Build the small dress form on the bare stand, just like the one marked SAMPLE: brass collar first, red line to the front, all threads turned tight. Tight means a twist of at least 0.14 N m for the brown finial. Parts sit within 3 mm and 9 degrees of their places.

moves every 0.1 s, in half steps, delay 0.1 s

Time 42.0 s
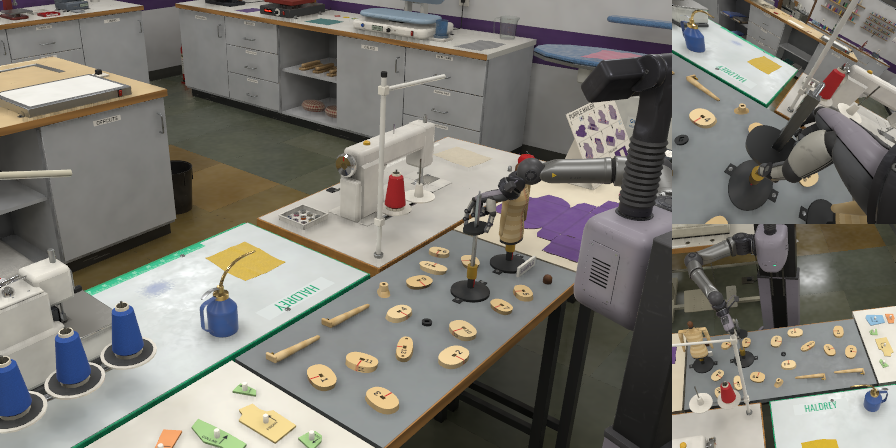C526 R596708680472590468427502568034t512508605i512571605m505538553r492536547e696659654

R500618496e484540502
R499592498
R499564498t501521497i503479497
R499540498t500507500i501493500
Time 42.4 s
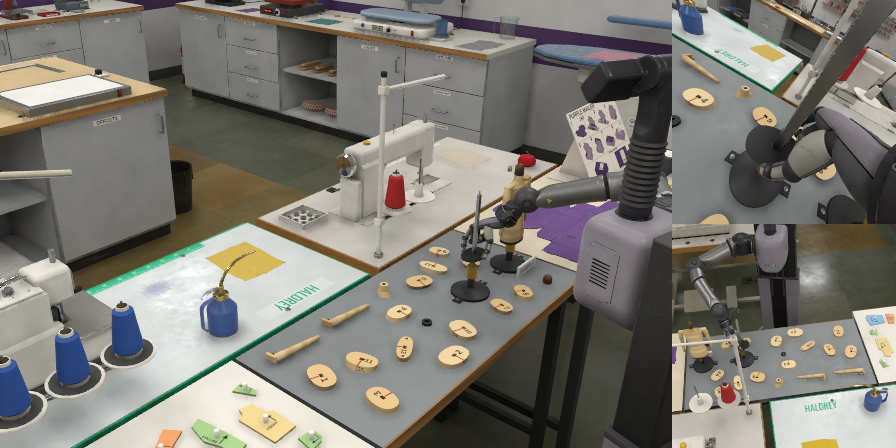C526 R596729680472590467427502568034t512508605i512571605m505538553r492536547e693667655

R499520498t500499500i500501500
Rt500498500i499502500
Rt500497500i499503500
Rt500496500i499504500
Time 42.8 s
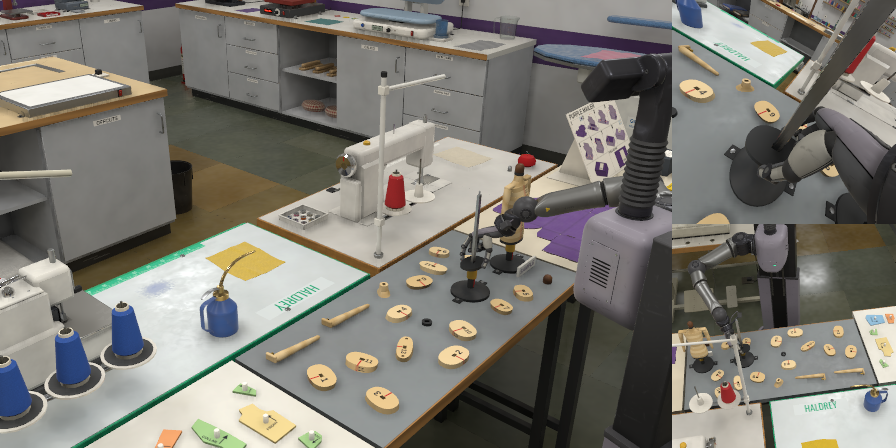C526 R596733680472590468427502568038t512505605i512573605m505538553r492536547e692668655

Rt501491500i500509500m500499504r500499504
Rt501493500i501506500m500500505r500498505
Rt501496500m500500505r500498506
Rm500500505r500499505
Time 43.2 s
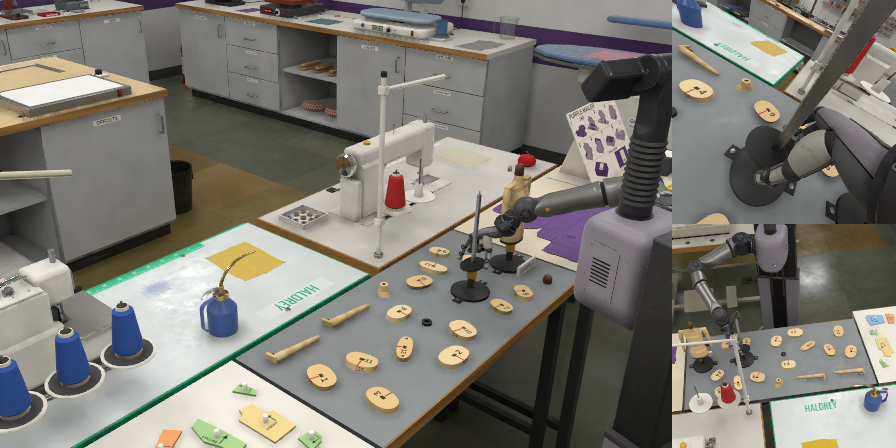C526 R596733680472590468427502568049t512498605i512581606m505537556r492535550e692668655

Rm500499504
R502496499t500499500i500502500m500499504r500500502
R508478505500504500500
R516456513500510500500r500500501
